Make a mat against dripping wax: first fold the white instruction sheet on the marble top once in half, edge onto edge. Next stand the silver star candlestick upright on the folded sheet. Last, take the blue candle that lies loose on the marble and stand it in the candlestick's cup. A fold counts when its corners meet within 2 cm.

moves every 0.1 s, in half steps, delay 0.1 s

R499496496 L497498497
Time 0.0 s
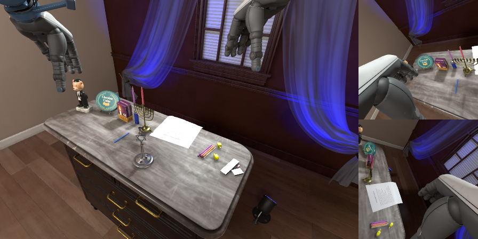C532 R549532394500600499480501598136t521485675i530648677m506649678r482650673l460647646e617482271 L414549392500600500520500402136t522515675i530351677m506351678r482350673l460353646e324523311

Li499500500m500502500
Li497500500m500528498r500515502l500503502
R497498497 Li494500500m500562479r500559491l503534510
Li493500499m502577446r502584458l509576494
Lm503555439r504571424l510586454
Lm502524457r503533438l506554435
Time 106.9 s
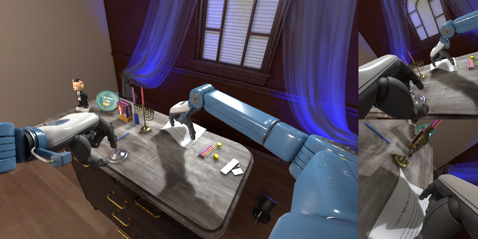C532 R508635441512598513430499571090t524489675i522638679m509562605r486557594l470555584e586572323 L450591350525592531490534407019t521462677i531404678m501438605r485443594l470444584e319563301

hold
Ri501499500
Ri501500500
Ri501501500
Ri501500500 Lr501500500
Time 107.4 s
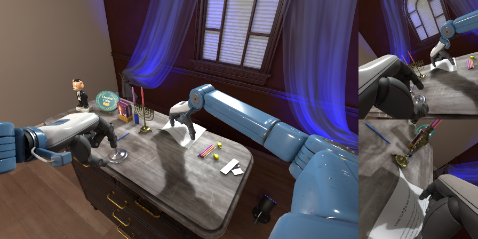C532 R508635441512598513430499571090t524488675i522638679m509562605r486557594l470555584e586572323 L450591350525592531490534407019t521462677i531404678m501438605r485443594l470444584e319563301

hold
hold
hold
Ri500499501
Ri500498501
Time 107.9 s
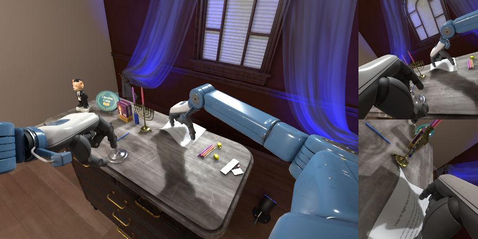C532 R508635441512598513430499571090t524488675i522638679m509562605r486557594l470555584e586572323 L450591350525592531490534407019t521462677i531404678m502438605r486443594l470444584e319563301

Ri500499500
Ri501500499 Lr499500500
Ri501501499
Ri501500500
hold
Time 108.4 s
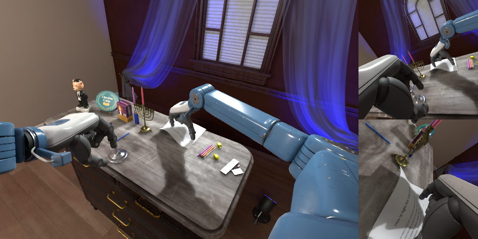C532 R508635441512598513430500571091t524488675i522639678m509562605r486557594l470555584e586572323 L450591350525592531490534407019t521462677i531404678m501438605r485443594l470444584e319563301

Ri501499501
Ri501498501
Ri500496501
Ri500497500
hold
Ri501497501 Lr501500499
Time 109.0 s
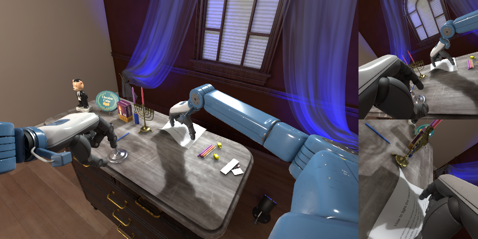C532 R508635441512598513430499571091t524488675i522638678m509562605r486557594l470555584e586572323 L450591350525592531490534407019t521462677i531404678m501438605r485443594l470444584e319563301

Ri501494502
hold
Ri501497501
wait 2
Ri501498500
Ri501499500 Lr499500500
hold
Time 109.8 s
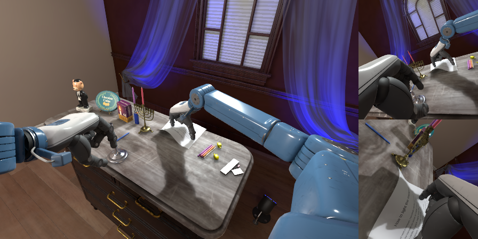C532 R508635441512598513430499571091t524488675i522638679m509562605r486557594l470555584e586572323 L450591350525592531490534407019t521462677i531404678m502438605r486443594l470444584e319563301

Ri500498501
hold
hold
Ri501499500
Ri501500499
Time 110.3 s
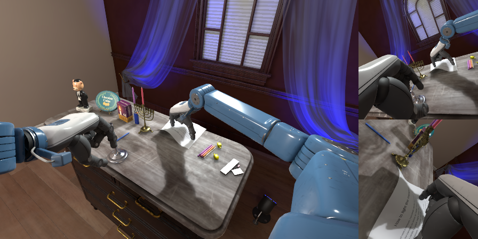C532 R508635441512598513430499571090t524488675i522638679m509562605r486557594l470555584e586572323 L450591350525592531490534407019t521462677i531404678m501438605r485443594l470444584e319563301

Ri501501499
hold
hold
Ri500499501 Lr501500500
Ri500498501
Ri500497501
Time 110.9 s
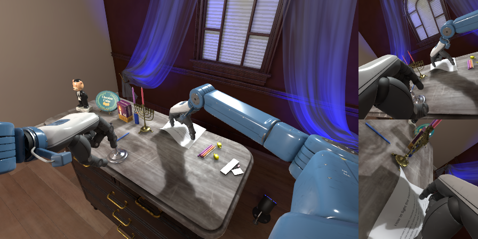C532 R508635441512598513430500571091t524488675i522639678m509562605r486557594l470555584e586572323 L450591350525592531490534407019t521462677i531404678m501438605r485443594l470444584e319563301

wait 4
Lr499500500
hold
hold
hold
Ri501498500
hold
Ri501498501
Ri501495502
hold
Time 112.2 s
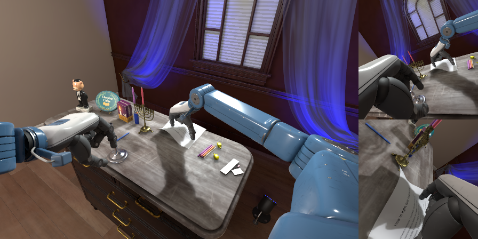C532 R508635441512598513430499571090t524488675i522638679m509562605r486557594l470555584e586572323 L450591350525592531490534407019t521462677i531404678m501438605r485443594l470444584e319563301

Ri501498500 Lr501500500
Ri501499500
Ri501500500
hold
hold
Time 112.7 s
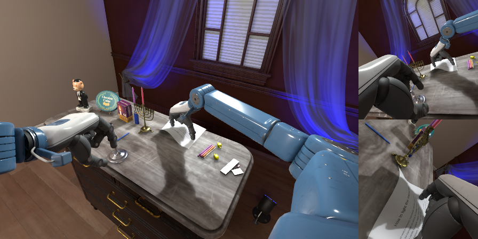C532 R508635441512598513430499571091t524488675i522639679m509562605r486557594l470555584e586572323 L450591350525592531490534407019t521462677i531404678m501438605r485443594l470444584e319563301

hold
hold
Ri501500500 Lr499500500
Ri500501500
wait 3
Ri501501499
hold
Ri500502499
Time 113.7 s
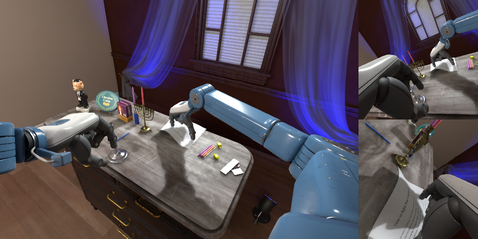C532 R508635441512598512430500571091t524488675i522640678m509562605r486557594l470555584e586572323 L450591350525592531490534407019t521462677i531404678m501438605r485443594l470444584e319563301

Ri500500501
Lr501500500
hold
R499498499499500499500
R499498499496500496500i500501499
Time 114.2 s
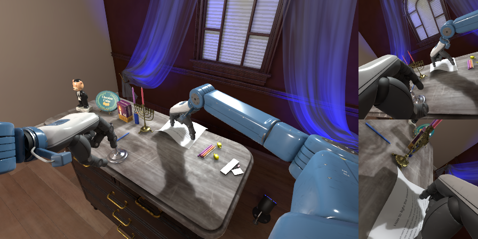C532 R508635441512598512430500571092t525488675i522641679m509562605r486557594l470555584e586572323 L450591350525592531490534407019t521462677i531404678m502438605r486443594l470444584e319563301

R497500497495500494500t499498501i501502499
R496498498492500491500t497496500i501504498
R497496500488500489500t497497500i501506498
R496494498486500488500t498498500i501508497
R496494498489500488500i501509497 Lr499500500
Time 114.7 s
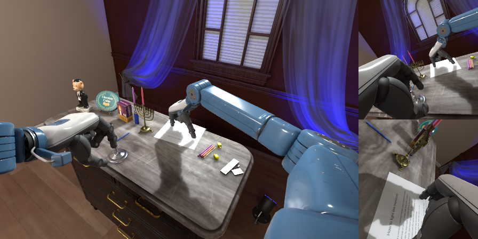C532 R508634441518598506430509571096t522484675i522641678m509562605r486557594l470555584e582570327 L450591350525592531490534407019t521462677i531404678m502438605r486443594l470444584e319563301

R496494498492500491500t499500500i501510496
R496494498493500493500i501510496
R497488500495500494500i501510496
R496478498495500494500i500510496
R496468498496500496500i500508497
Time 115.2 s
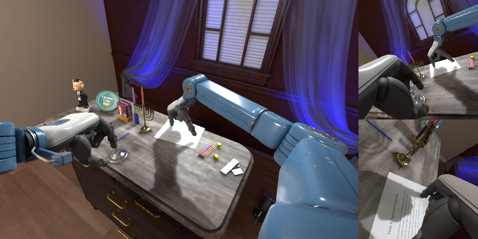C532 R508631441524597501431517570099t521484675i522647677m509562605r486557594l470555584e578568331 L450591350525592531490534407019t521462677i531404678m501438605r485443594l470444584e319563301

R502464493493500498500i499503499
R521472478488496505500i499501500
R542484465482492510500
R558490454476490516500i500499500 Lr501500500
R564490445472488520500
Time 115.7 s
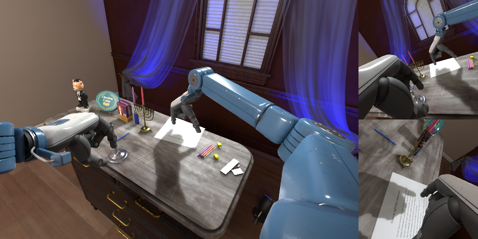C532 R513626436520598492427520566100t521485675i521649676m509562605r486557594l470555584e581566330 L450591350525592531490534407019t521462677i531404678m501438605r485443594l470444584e319563301

R567490443471488521500
R564490445469488520500
R558492451472490517500
R548494457476490516500
R539494465481492512500
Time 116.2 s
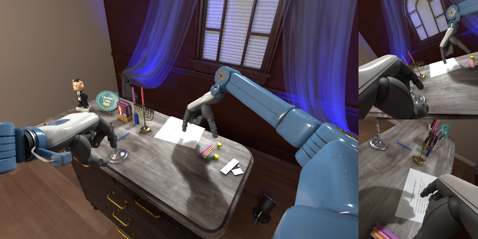C532 R529624420505595469417521551099t521484675i522648676m509562605r486557594l470555584e589565323 L450591350525592531490534407019t521462677i531404678m502438605r486443594l470444584e319563301

R528494475484494509500
R515496484490498504500 Lr499500500
Re491494511
hold
hold
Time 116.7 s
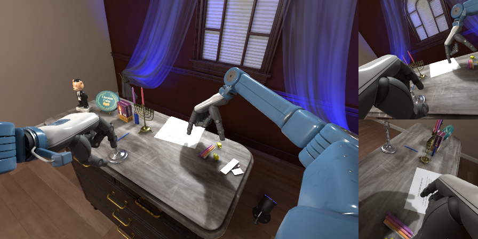C532 R533624417502593462415521548099t521484675i522648676m509562605r486557594l470555584e590564323 L450591350525592531490534407019t521462677i531404678m501438605r485443594l470444584e319563301

R499496499
hold
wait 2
Ri500498501 Lr501500500
Rt515506502i501506498m500499505r500500501
Rt557542500i505524489m498508535r500498514l500500503
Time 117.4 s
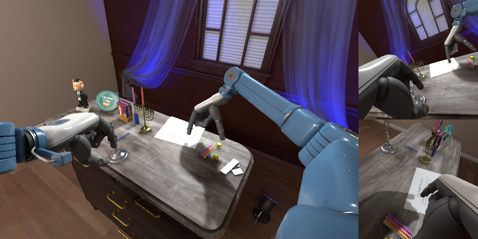C532 R533624417502593462415522548099t522485675i522648676m509562605r486557594l470555584e590564323 L450591350525592531490534407019t521462677i531404678m501438605r485443594l470444584e319563301

Rt583585478i511544474m496561571r495527562l498504532
Rt565619449i513541472m497637546r489596572l486548562
Rt506621433i511530473m499643500r489642530l476601545
Rt477580452m502593467r494619483l476605507
Rt472538477i503507491l486565480
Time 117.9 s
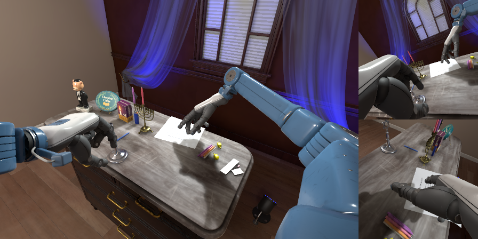C532 R533624417502592462415521548063t611607630i535696646m505687669r476646672l459602648e590564323 L450591350525592531490534407019t521462677i531404678m502438605r486443594l470444584e319563301

Rt484512494i501503497m500507493r500517484 Lr499500499
Rt492505498r500505494l498510491
R503510500500496500500r500502497l498508492
R507526505500492500500m500500499
R508536509500490500500t501499500
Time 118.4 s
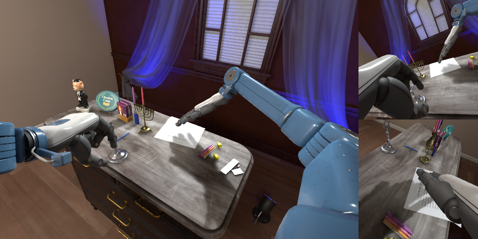C532 R534625417503593462414521546042t580647606i538704637m506718645r475705638l444673622e588565324 L450591350525592531490534407019t521462677i531404678m501438605r485443594l470444584e319563301

R508536509501492499500t501500500
R504530504501494499500t499500500
R503522500t499501500
R500510497 L499498496
Lr501500500
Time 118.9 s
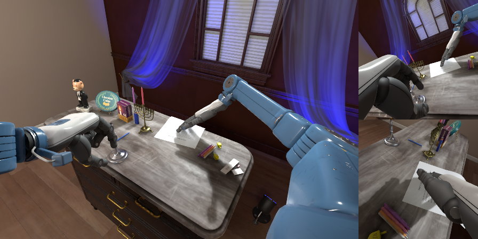C532 R536634419505593462411521541042t579647606i538704637m506718645r475706638l443675621e585568326 L450591350525592531490534407019t521462677i531404678m501438605r485443594l470444584e319563301

hold
hold
hold
hold
Rr499500501
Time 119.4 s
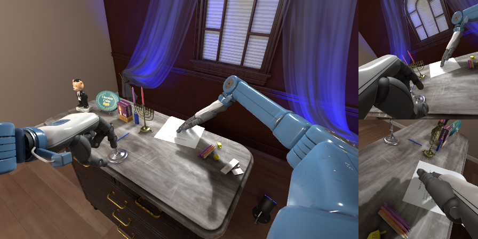C532 R536634419505593463411521541042t579648606i538704637m506718645r475706638l443675621e585568326 L450591350525592531490534407019t521462677i531404678m501438605r486443594l470444584e319563301

R499500499
hold
Rr499498502 Lr499500500
R499502496
hold
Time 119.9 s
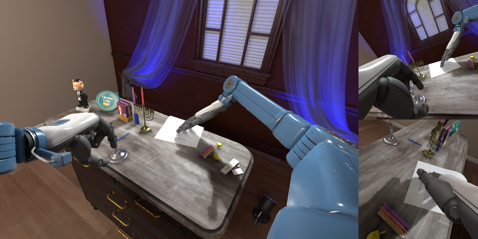C532 R536634419504593463411520541042t579648606i538704637m506718644r475707637l443675621e585568326 L450591350525592531490534407019t521462677i531404678m501438605r485443594l470444584e319563301

hold
hold
Rr499497503
hold
R499502496
hold
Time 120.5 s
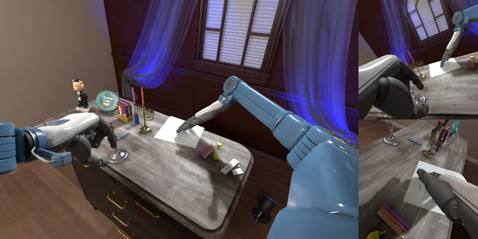C532 R536634419504593464411520542042t579648606i538704637m506718644r475706638l443675621e585568325 L450591350525592531490534407019t521462677i531404678m501438605r485443594l470444584e319563301

Lr501500500
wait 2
Rr499497503
Rm501500501
hold
Rr499497504
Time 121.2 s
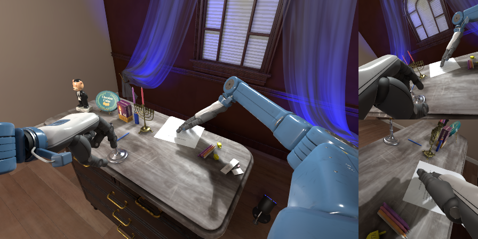C532 R536635419504593464411520542042t579648606i538704637m506718644r475706638l443675621e585568325 L450591350525592531490534407019t521462677i531404678m502438605r486443594l470444584e319563301

hold
hold
Lr499500500
hold
R499502496m500499501
R496502487
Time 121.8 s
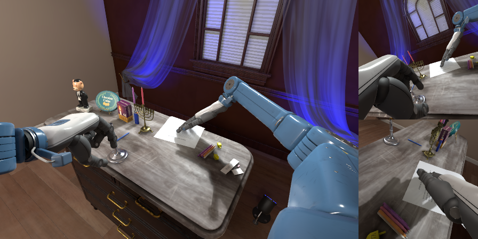C532 R536635419503593464411519542042t579648606i538704637m507718645r475706638l443675621e585568325 L450591350525592531490534407019t521462677i531404678m501438605r485443594l470444584e319563301

R491502478
R488502468m499500500
R485502460495502497500
R481502452
R480502448
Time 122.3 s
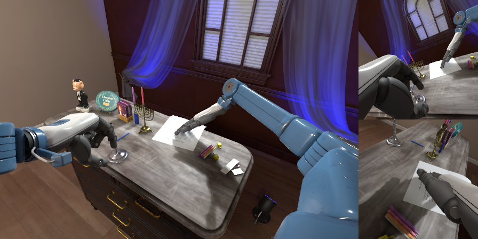C532 R533634412503593464412519543042t579648606i538704637m506718645r474706638l443675621e591569319 L450591350525592531490534407019t521462677i531404678m501438605r485443594l470444584e319563301

R477502445m500499500 Lr501500500
R480502445495502497500
R479502446
R479502446
R477502445495500497500r501496503
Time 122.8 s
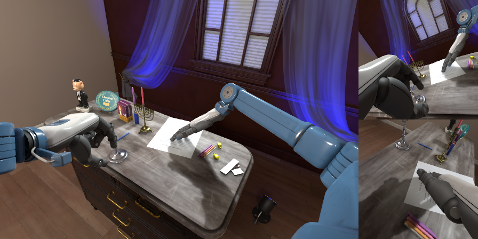C532 R527634399503593464412520544042t579648606i538704637m506717645r474706638l443675621e599569311 L450591350525592531490534407019t521462677i531404678m502438605r486443594l470444584e319563301

R477502445
R477502445
R479502446496502498500r501495505
R481502452m500500501
R487502461
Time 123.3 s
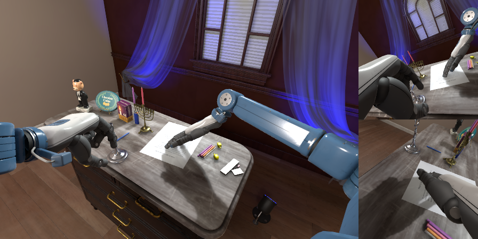C532 R522635387503594465413519546042t579648606i538704637m506717644r475704639l443675621e604568305 L450591350525592531490534407019t521462677i531404678m502438605r486443594l470444584e319563301

R491502475r500496505 Lr499500500
hold
Rr499496505
Rr499497504
Rr499498503
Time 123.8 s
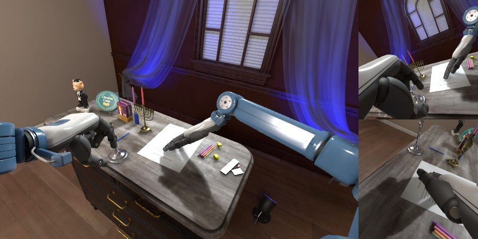C532 R521634384502594465413519546042t579648606i538704637m506718645r476704640l443675621e607567302 L450591350525592531490534407019t521462677i531404678m501438605r485443594l470444584e319563301

Rr499499502
Rr499500501
R496500496498500491500r498500501
R496500496501500489500r498500500
Rr498495505 Lr501500500
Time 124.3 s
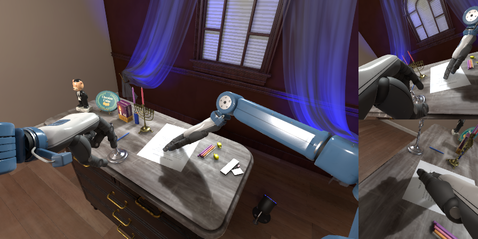C532 R521634384504594466414520546042t579648606i538704637m506718645r476706639l443675621e607567302 L450591350525592531490534407019t521462677i531404678m501438605r485443594l470444584e319563301

R499502496r498493507
Rr498499500
R500504494495498494500r497501497
Rr497503495
R500504494495500494500r497502496
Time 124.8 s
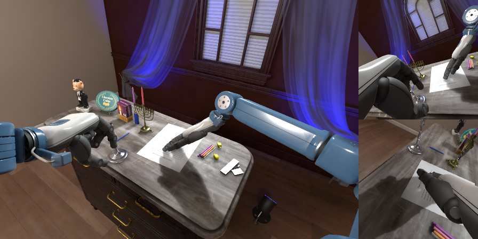C532 R521634384505594467413520546042t579648606i538704637m506718645r475703642l443675621e607566302 L450591350525592531490534407019t521462677i531404678m502438605r486443594l470444584e319563301

Rr498502495
hold
Rr498500496
Rm500499501
Rr500501500
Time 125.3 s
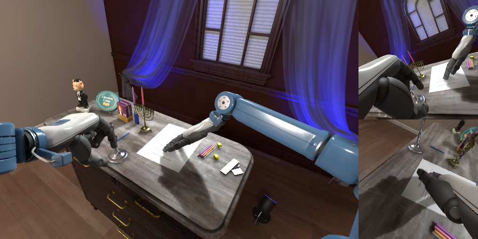C532 R521635383505594467414521546043t579648606i538704637m507719643r473705637l443675621e607566302 L450591350525592531490534407019t521462677i531404678m502438605r486443594l470444584e319563301

R497500497499500493500m499498502r501501502 Lr499500500
R497500497500500492500m499497503
Rr502499502
Rm498497504r502498502
hold
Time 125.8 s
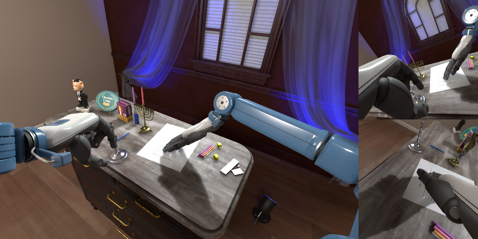C532 R521634384507594468414522547042t579648606i538704637m508719643r475706638l443675621e607566302 L450591350525592531490534407019t521462677i531404678m501438605r485443594l470444584e319563301

R499504496m497496504
R499504496m497496504
hold
Rm497496505
Lr501500500
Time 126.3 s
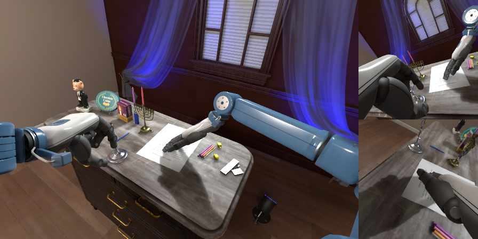C532 R521635384506595468414521547042t579648606i538704637m507719643r475705638l443675621e607566302 L450591350525592531490534407019t521462677i531404678m501438605r485443594l470444584e319563301

R500502494m497496505
R498502489495498494500
R494502478495496494500m497495506
R492502467495494494500
R490504458496494496500r500500501
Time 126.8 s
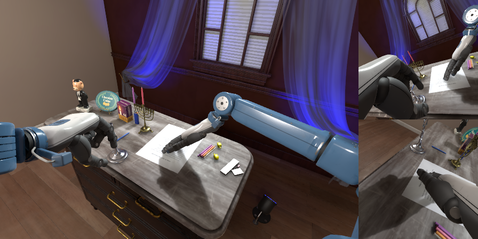C532 R520634380507595468413522545043t579648606i538704637m504719643r475705639l443675621e608566301 L450591350525592531490534407019t521462677i531404678m502438605r486443594l470444584e319563301

R488504451496492496500m501494507
R486502445495492494500r499500500
R486502443495490494500m502494507
R488502441495488494500
R490504441495486494500m502495506 Lr500500499
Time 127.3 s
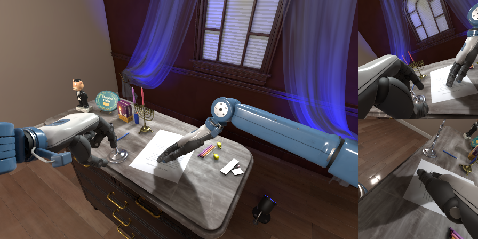C532 R517634368510595469410521539042t579648606i538704637m505718644r475705639l443675621e612563296 L450591350525592531490534407019t521462677i531404678m502438605r486443594l470444584e319563301

R493502442495484494500
R499502442495484494500m501495505
R506502444493482495500m501496504 Lr499500500
R510502448493480495500m501496504 Ll500500501
R515502454495482494500m500495505
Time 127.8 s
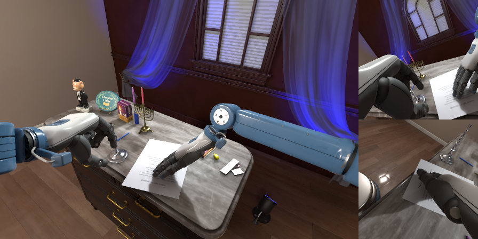C532 R517634354514595471406522525042t579648606i538704637m507718645r475705639l443675621e616560292 L450591350525592531490534407019t521462677i531404678m501438605r485443594l470444584e319563301

R518502457495484494500
R521502460496486496500
R519502464496488496500
R516502470495490494500
R513502475
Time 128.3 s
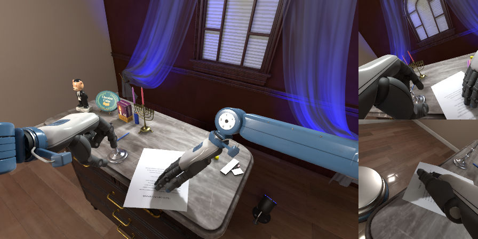C532 R522634346517594472403522514041t579648606i538704637m507717645r475705639l443675621e619556287 L450591350525592531490534407019t521462677i531404678m501438605r485443594l469444585e319563301

R510502481497496494500
R505502488497496494500m499496505
Lr501500499
R502502496
hold
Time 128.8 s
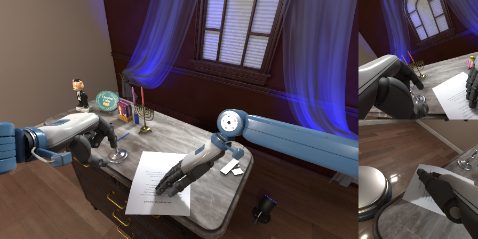C532 R523634344517594472403521512042t579648606i538704637m506718645r475705639l443675621e620554286 L450591350525592531490534407019t521462677i531404678m501438605r485443594l469444585e319563301

R502500496m499496504 L500500497t500504500i499497500
R500488497 L508506490l501500500
R503474500 L519518483
R510462518497496494500 L535530474i500499500
R521460538499490496500m500503497 L549542467500498500500e553540523
R532470563499484496500m501504496 L560554459500496500500e572550527
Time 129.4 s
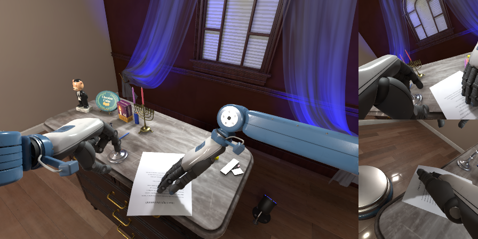C532 R524630345520594471403524511040t579648606i538704637m506714649r475705639l443675621e619554287 L454595347525592531490534407025t521466677i530401678m501438605r486443594l470444585e323567303

R541484579496482496500 L568564453e582560523
R546492587496480496500 L574568450500496500500e588562520
R548492589497478494500 L574568450
R548490586497478494500 L572566449501498501500
R546490585499480496500 L565564450506498500500e582558502
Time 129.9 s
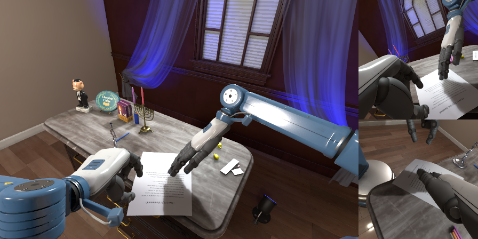C532 R537625368527592473404526492042t579648606i538704637m506717645r475705639l443675621e609562302 L474613335524592532493534406025t521466677i531401678m501438605r486443594l470444585e349586309

R546492587500480494500 L545558457517498498500e560546495
R546492585499478493500 L523552466530498497500r499500500e533544483
R540496577499480493500 L507546472537500496500e509562459
R532502563500484494500 L498542477538500498500e494580436
R522516539502488496500 L495540480538500498500e483586421
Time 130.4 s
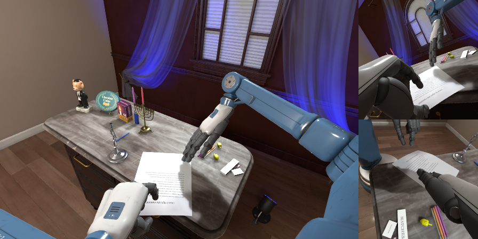C532 R549624390533591475407527475042t579648606i538704637m506717645r475705639l443675621e596565317 L483627327524582552495554416025t521466677i531401678m501438605r485443594l470444585e358602301

R513524521 L497540479540500496500e483578421
R505518506 L497542479540502496500e488554441
L497542481537502496500e496532466
R499498499 L496536487534500496500e503520479
L496532490530500497500e500526470
